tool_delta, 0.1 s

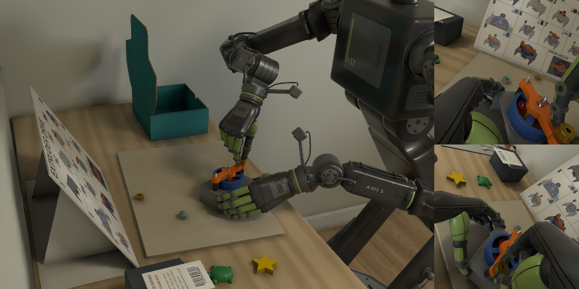R 88 619 1082, 1 100 0, -56 1 -83, 5, tips 16 32 124, 16 61 125, 7 45 63, -10 43 56, -22 42 51. L 82 681 1025, -62 54 57, 68 1 73, 96, tips 15 16 121, 21 -111 121, 5 -110 125, -12 -104 122, -28 -104 103. Base. Camera 1529, 2 48 88, 100 -5 0

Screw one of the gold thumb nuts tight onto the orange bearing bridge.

R499500500500499537495t501511497i502488496m500500501r500500500l500500500 L499499500500500499500t498488502i498513504m500512502r502504501 B500500500
